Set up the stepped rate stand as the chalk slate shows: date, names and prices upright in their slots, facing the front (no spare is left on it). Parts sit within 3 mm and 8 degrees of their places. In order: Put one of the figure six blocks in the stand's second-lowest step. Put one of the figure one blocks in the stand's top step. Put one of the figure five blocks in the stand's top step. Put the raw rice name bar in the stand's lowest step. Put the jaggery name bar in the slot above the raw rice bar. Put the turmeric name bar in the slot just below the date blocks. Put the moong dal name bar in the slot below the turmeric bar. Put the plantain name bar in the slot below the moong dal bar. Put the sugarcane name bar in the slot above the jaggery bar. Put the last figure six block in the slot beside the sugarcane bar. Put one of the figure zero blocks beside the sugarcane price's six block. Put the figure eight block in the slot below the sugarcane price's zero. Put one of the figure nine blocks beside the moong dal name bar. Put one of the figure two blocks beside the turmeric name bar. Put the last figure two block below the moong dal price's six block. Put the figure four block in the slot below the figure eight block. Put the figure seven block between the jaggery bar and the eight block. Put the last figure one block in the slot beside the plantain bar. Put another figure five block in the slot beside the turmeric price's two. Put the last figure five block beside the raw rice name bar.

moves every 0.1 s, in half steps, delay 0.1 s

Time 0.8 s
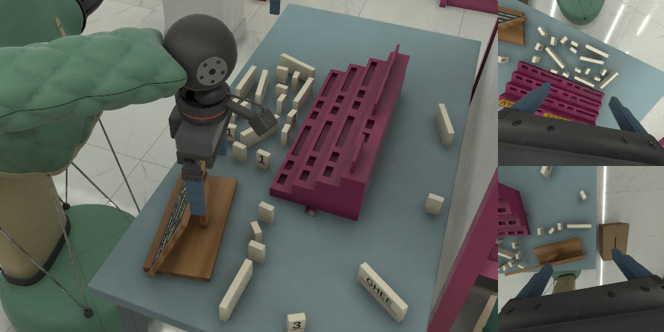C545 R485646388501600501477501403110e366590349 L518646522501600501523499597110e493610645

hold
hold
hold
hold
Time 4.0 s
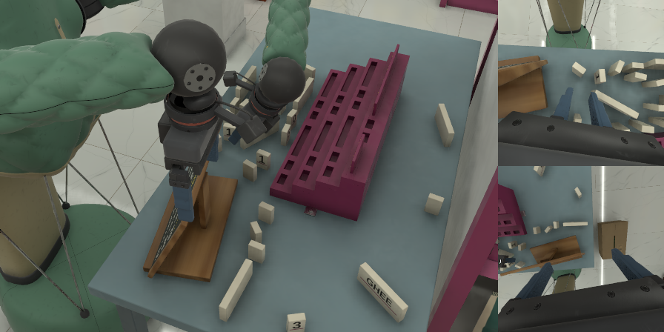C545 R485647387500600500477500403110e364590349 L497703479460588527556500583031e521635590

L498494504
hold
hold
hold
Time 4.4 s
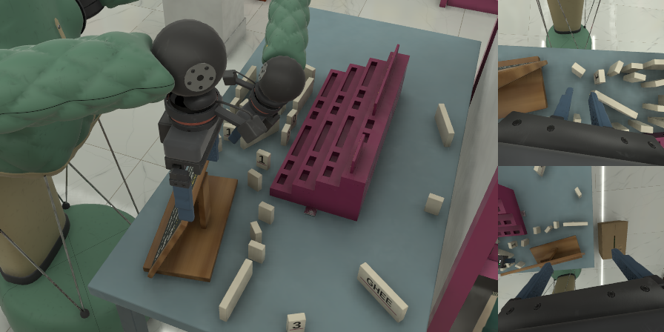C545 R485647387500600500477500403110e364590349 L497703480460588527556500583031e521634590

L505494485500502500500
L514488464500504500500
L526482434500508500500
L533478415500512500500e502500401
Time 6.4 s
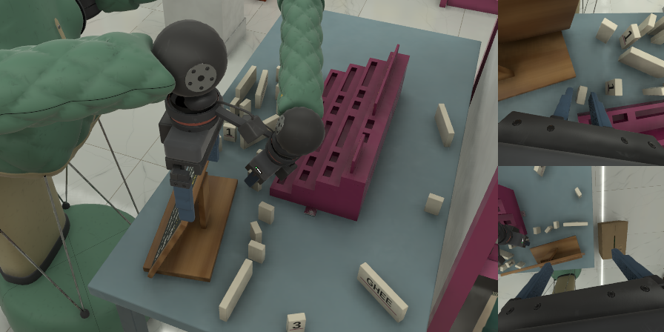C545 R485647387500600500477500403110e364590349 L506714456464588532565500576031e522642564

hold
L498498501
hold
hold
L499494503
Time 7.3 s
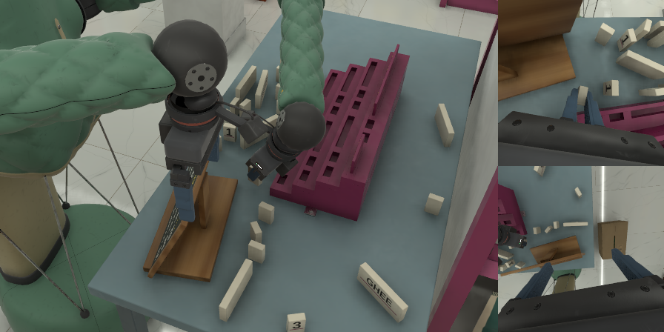C545 R485647388500600500477500403110e364590349 L507707456462588529560500580013e522639566

L533446497498424501500e499482545
L534466494498410501500e500492556
L534480494500404500500e500494558
L534484491500404500500e496488560
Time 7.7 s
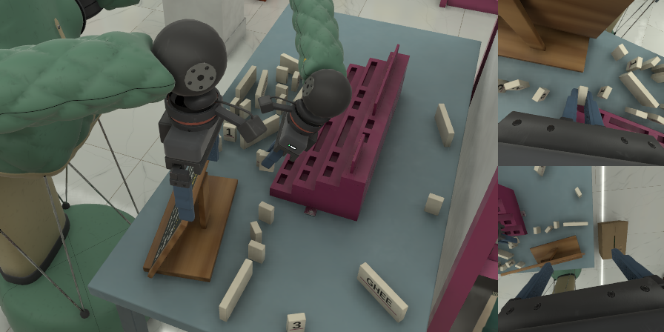C545 R486647388500600500477500403110e364590349 L514699455452588502503500600013e521634578

L537484492499404498500e493480558
L540486493499404498500e490476557
L543486493497402499500e484462551
L546488496498404501500
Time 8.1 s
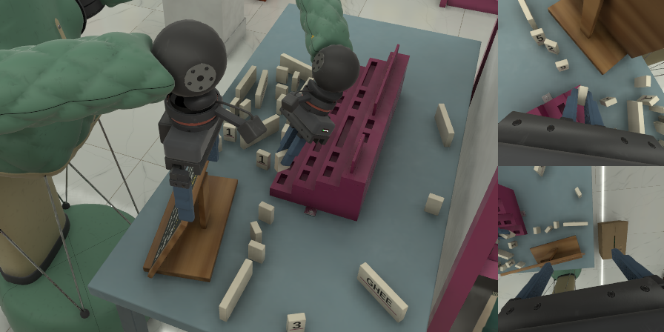C545 R485647388500600500477500403110e364590349 L522697453462588471439500579013e518626592

L547490497500414500500
L547496500500426500500
L533510501499454498500e491474496
L518522503500478500500
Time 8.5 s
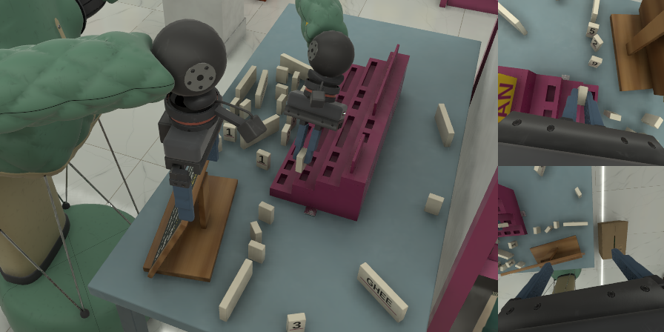C545 R485647388500600500477500403110e364590349 L531697452481588456408500539013e514617596

L507518503
hold
hold
hold
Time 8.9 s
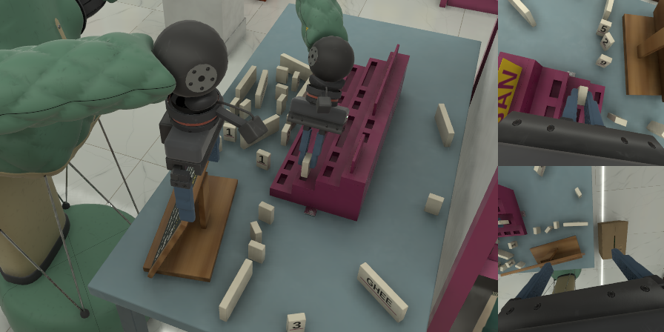C545 R486647388500600500477500403110e364590349 L533700452482588455407500537013e514617596

hold
hold
L498498501
hold
hold
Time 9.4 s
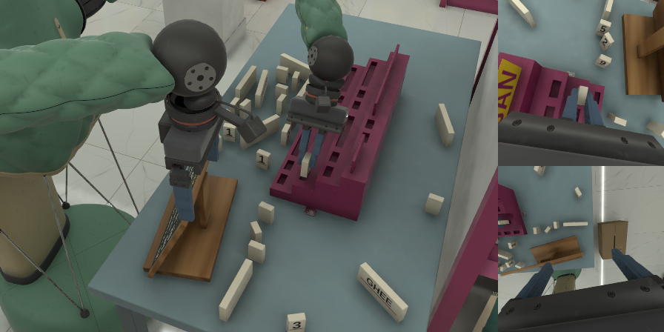C545 R485647388500600500477500403110e364590349 L532699452482588456407500537013e514617596

L497496502
hold
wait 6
L498500501
L498502501
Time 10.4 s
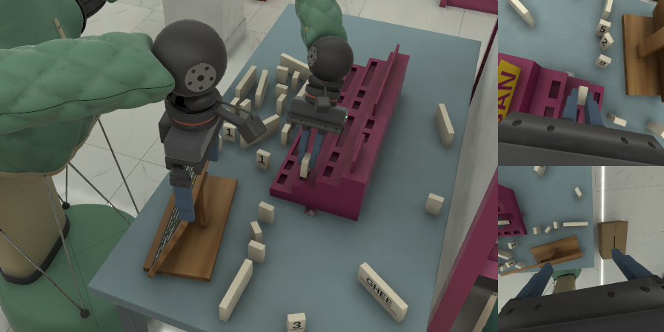C545 R485647388500600500477500403110e364590349 L532699452482588456407500537013e514617596

L498508501
L498514504
L498516504
L499514503
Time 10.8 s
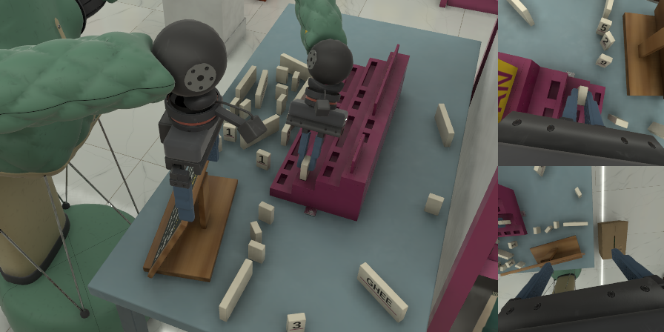C545 R485647388500600500477500403110e364590349 L532702452482588456407500537013e515618595

L498508501
hold
hold
hold
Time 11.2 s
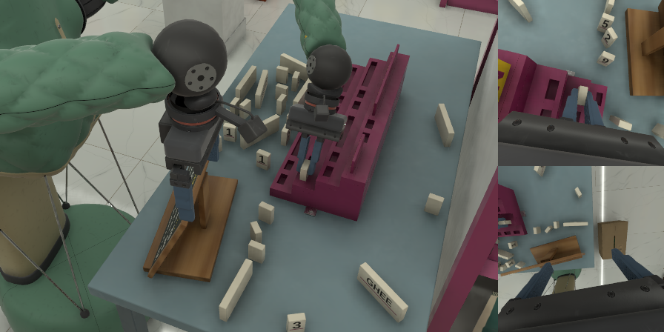C545 R485647388500600500477500403110e364590349 L532704452482588456407500537013e515619595

L499496503500502500514
hold
hold
hold
hold
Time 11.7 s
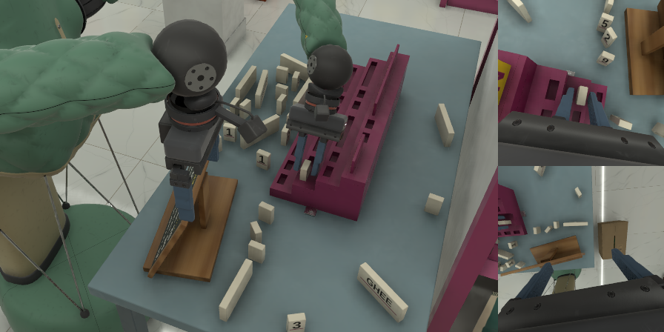C545 R485647388500600500477500403110e364590349 L532704452482588456407499538027e515619595

hold
L498484504
L498458504
L490442511503486498500e482454497
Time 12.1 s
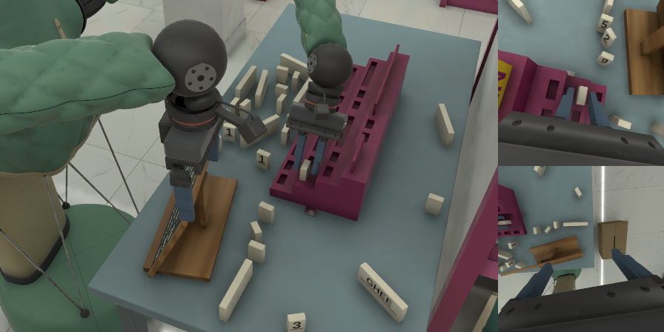C545 R485647388500600500477500403110e364590349 L532701452481588456407499538027e515618596

L473444525511462496500e455402492
L460464538520440495503e434366472
L459488541528426497500e419356439
L466504541531418500500e415364411
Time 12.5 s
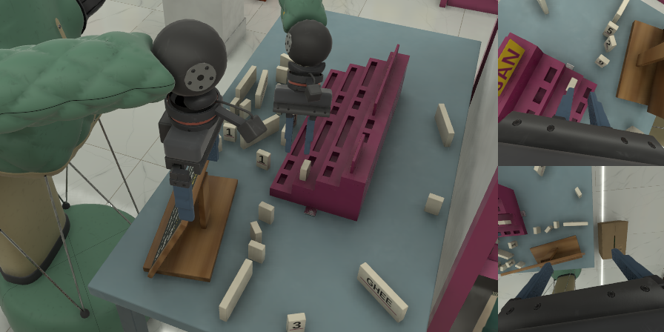C545 R485646388500600500477500403110e364590349 L525694458499593464400499500030e501591591

L468514540531414505500e427398409
L466514544529412510500e454442427
L463516543527414514500e484482449
L460516542525418518500e503504466
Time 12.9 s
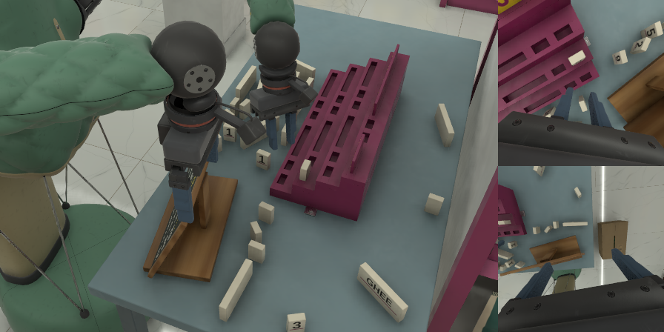C545 R485647387500600500477500403110e365590349 L519697466508599488419500442030e489575578

L458520539520428518500e513514476
L464526529514446515500e515514477
L475530517507470508500e522522482
L489526509e526530494
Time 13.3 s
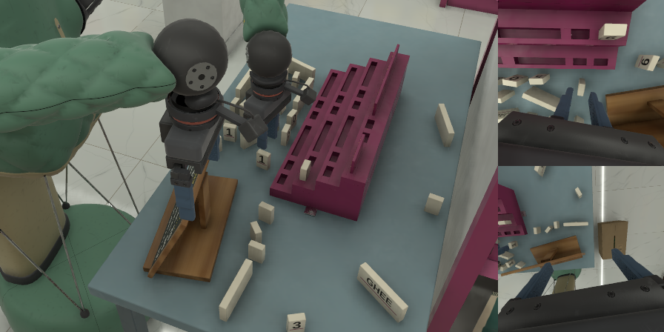C545 R485647388500600500477500403110e365590349 L512703472501600500447500415030e490576575

L496512505
hold
hold
hold
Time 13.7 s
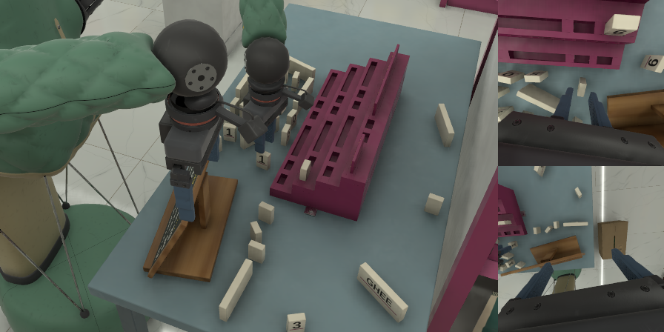C545 R485647388500600500477500403110e365590349 L511704473501600500448500415030e491578576

L497510502500498500500
L496524500
L497538499e535540488
L498540501e546554498
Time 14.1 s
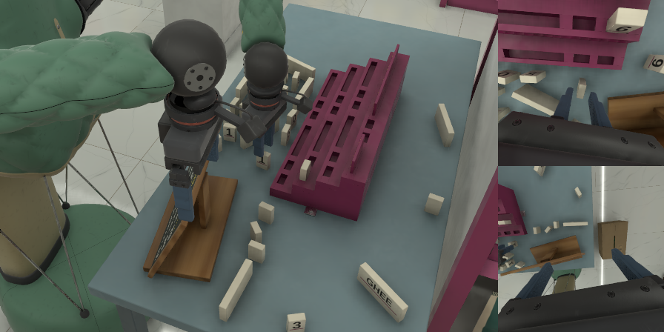C545 R485647387500600500477500403110e365590349 L511709472501600500448501414030e494581574

L500536504498498501500e538548498
L498524504498498501470
L497510502500500500500
hold
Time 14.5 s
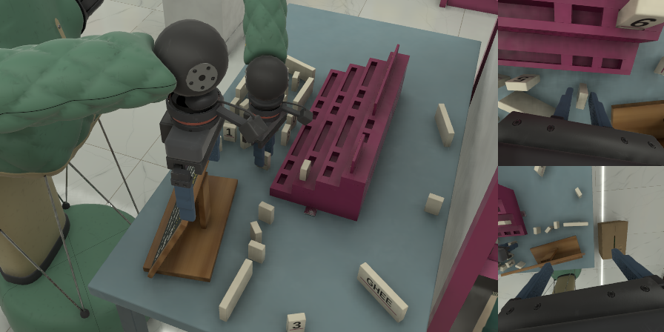C545 R486647388500600500477500403110e364590349 L511715472500600500449500414030e498586575

L498498501
hold
hold
L499494503
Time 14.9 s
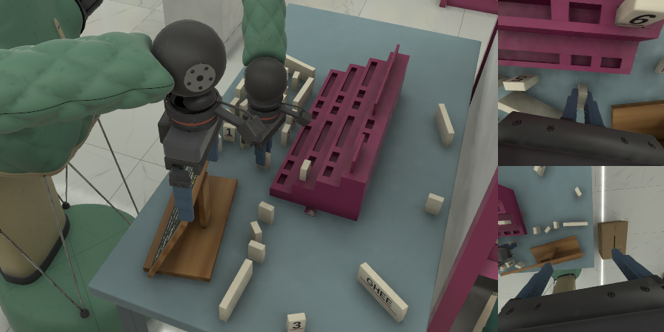C545 R485647388500600500477500403110e365590349 L511715472500600500449500414013e498586575

L499474503
L502450503500502500500
L524424505500510500500
L550412505500524500500
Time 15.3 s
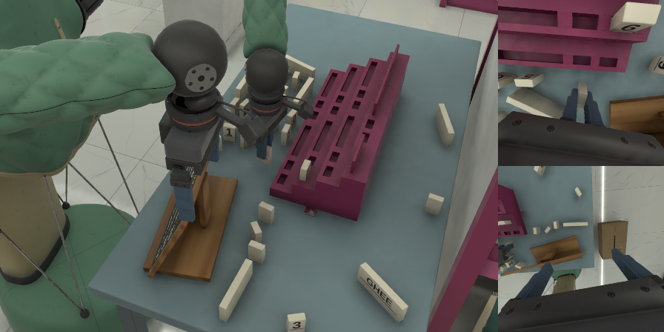C545 R485647387500600500477500403110e365590349 L513707472500600500446500416013e496584579

L577422508500548500500
L588444508500568500500e536552532
L593460508500578500500e539560523
L593460508499582498500e539560519
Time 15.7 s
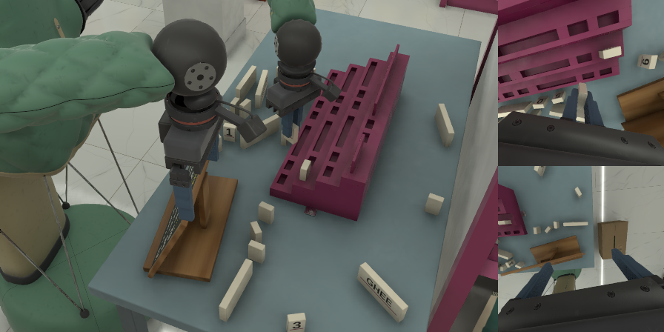C545 R486647388500600500477500403110e365590349 L531694474500600500416500446013e501591588

L591460509499582498500e538558512
L592458510499584498500e535558505
L592460510500584500500e535558496
L594460509500580500500e531554489
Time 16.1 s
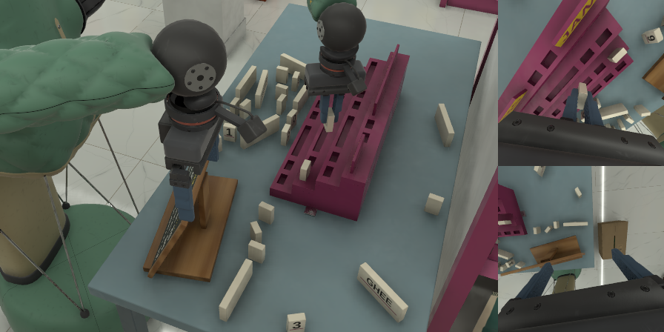C545 R485647388500600500477500403110e364590349 L550686475500600500400500502013e507602592

L591466509499564498500e527546479
L580476509501544497500
L552496506501524497500
L524514505
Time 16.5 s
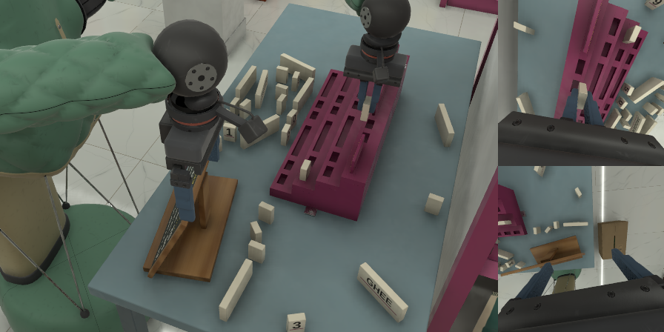C545 R486647388500600500477500403110e364590349 L566682476500600500407500536013e511608590

L507516503
hold
hold
hold
L499500503
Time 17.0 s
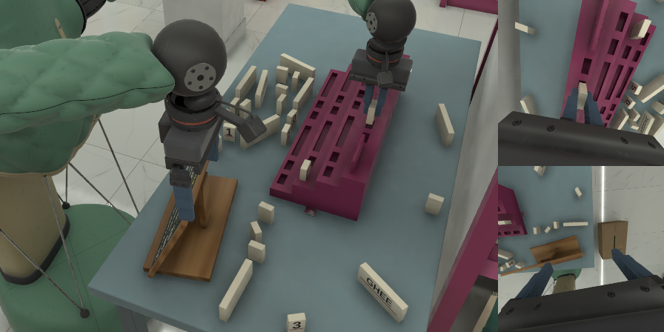C545 R485647388500600500477500403110e364590349 L567684476501600500407500537013e512609589

L499506503
L499516503
L498522504
L498522504
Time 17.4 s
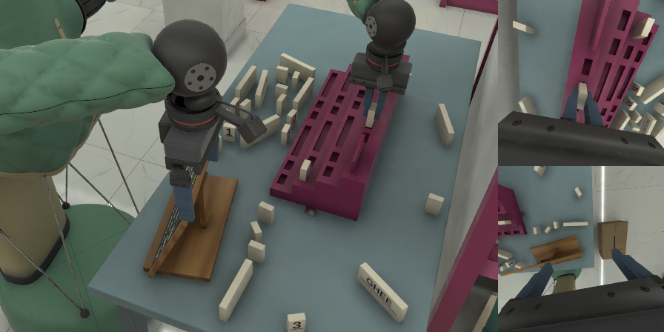C545 R485647388500600500477500403110e364590349 L568687476501600500407500537013e512611589

L499516503
L498508501
hold
hold
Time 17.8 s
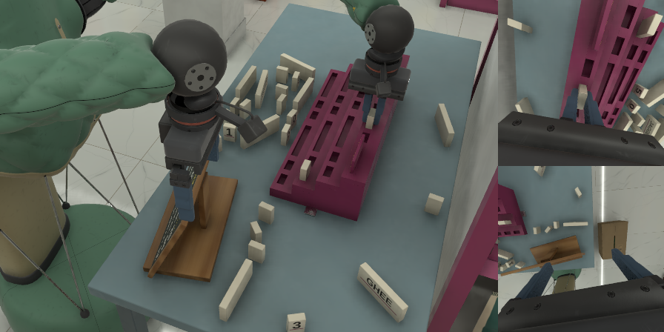C545 R485647388500600500477500403110e364590349 L568690476501600500407501537013e513612589

L498500504500502500514
hold
L499498503
hold
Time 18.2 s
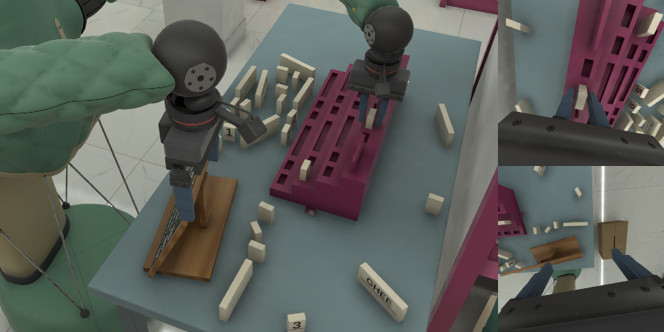C545 R485647388500600500477500403110e364590349 L568690476500600500407500537027e513612590

L497484502
L497464502e498492485
L486444508e492480495
L462436518e487474513
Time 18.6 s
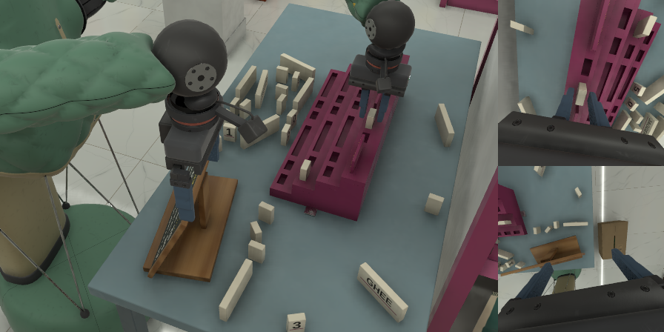C545 R485647388500600500477500403110e364590349 L567684477500600500407500537027e511609590

L432456531500498500503e484476533
L407492539e484484547
L392518546e486492555
L389532548e487496552
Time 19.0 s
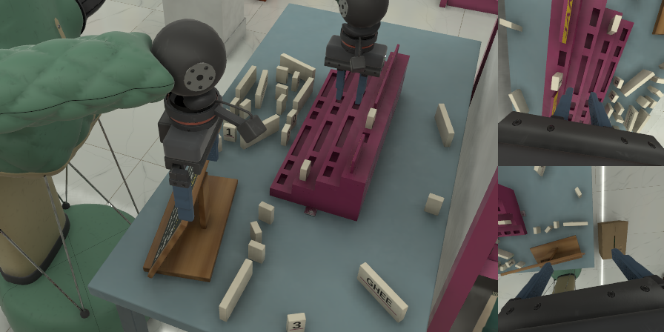C545 R485647388500600500477500403110e364590349 L549681484501600500407501537030e507603602

L390540547499498503500e488498547
L396548544e491504540
L414558535
L438572525
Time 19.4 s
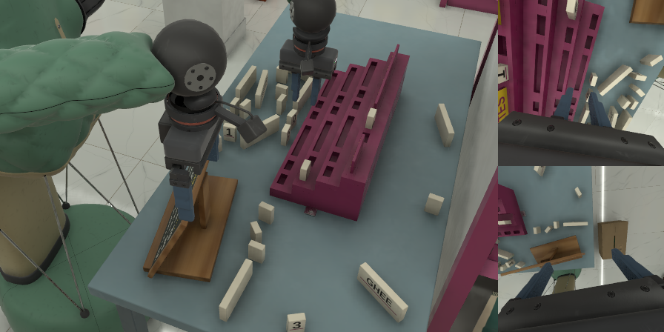C545 R485647388500600500477500403110e364590349 L529691492500600500407500536030e503602612

L467568515
L488552507
L497530502
hold
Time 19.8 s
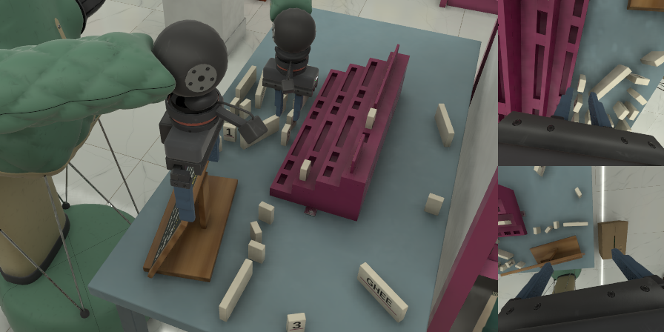C545 R486647388500600500477500403110e365590349 L525703494500600500407500536030e506607612

hold
hold
hold
L497502502500490500500e503498486
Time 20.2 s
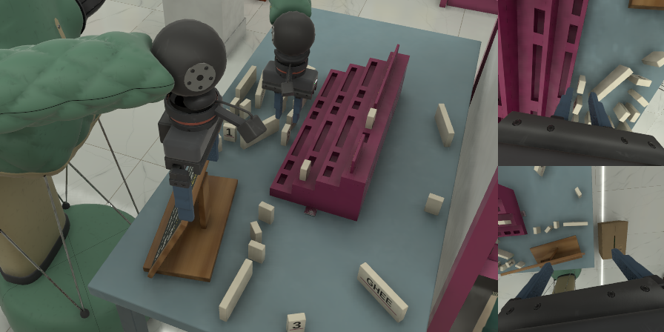C545 R485647388500600500477500403110e364590349 L525703494500600500407500536030e506607612

L493508500500482500500
L493514500
L496520500
L499530503
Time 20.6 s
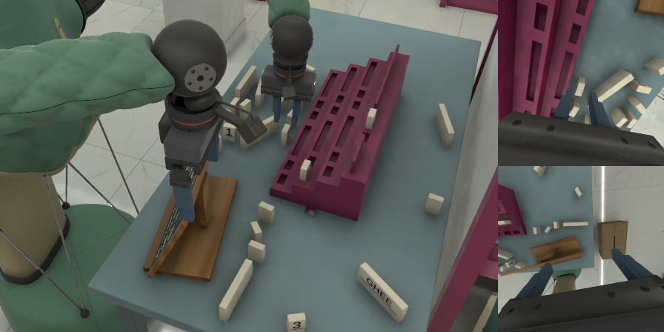C545 R485647387500600500477500403110e364590349 L524706493500600500404500528030e506607611

L499536503
L499532503
L498524501499498498470
L498512501
